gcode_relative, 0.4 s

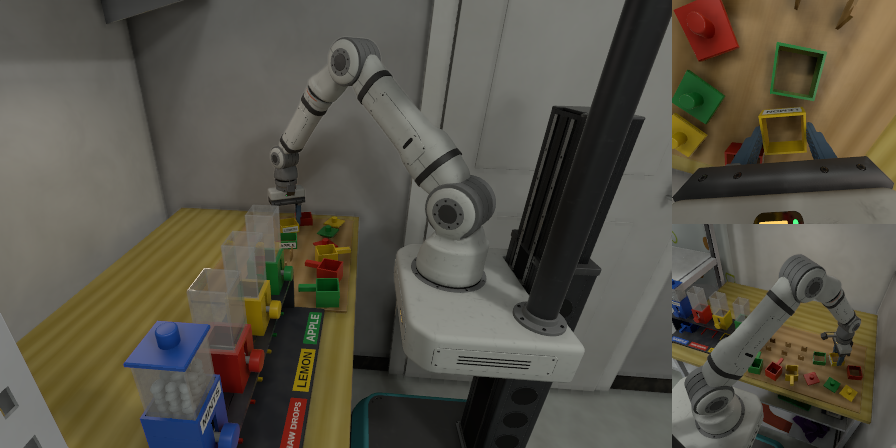R 502 -342 48, -1 1 -100, 90 44 -1, 58. Base. Camera 275 688 549, 6 -90 -43, -100 -8 2

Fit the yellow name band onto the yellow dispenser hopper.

G91 G1 X-2.8 Y33.2 Z76.9 A-0.3 B-0.9 C3.9 S52.6
